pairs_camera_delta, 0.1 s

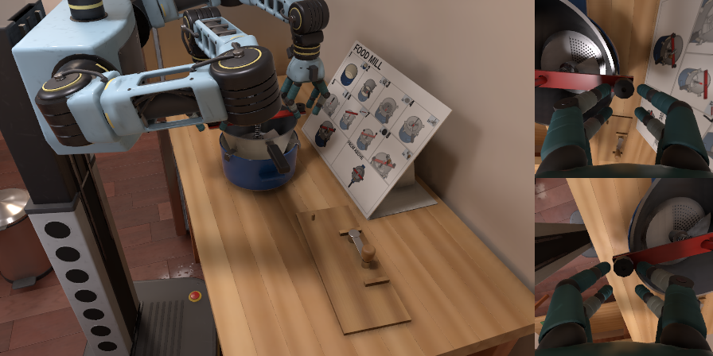R -128 -132 978, 0 79 61, 100 -3 4, 33, tips 19 -25 131, 19 25 131, -19 24 131, -19 -24 131. L 88 -171 1030, 0 79 62, 93 -23 29, 33, tips 18 25 131, 19 -24 131, -19 -24 131, -19 24 131. Base. Camera 680, 0 -79 -61

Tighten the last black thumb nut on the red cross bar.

R: position x=+11 y=-2 z=+4 rotation rx=-0.1 ry=-29.6 rz=-23.0 thumb thumb_x=+0 thumb_y=+0 thumb_z=+0 index index_x=+0 index_y=+0 index_z=+0 middle middle_x=+0 middle_y=+0 middle_z=+0 ring ring_x=+0 ring_y=+0 ring_z=+0 | L: position x=+9 y=-5 z=+6 rotation rx=+0.0 ry=-30.0 rz=-23.3 grip=+1 thumb thumb_x=+0 thumb_y=+1 thumb_z=+0 index index_x=+0 index_y=+0 index_z=+0 middle middle_x=+0 middle_y=+0 middle_z=+0 | base forward=+0 left=+0 turn_left=+0.0
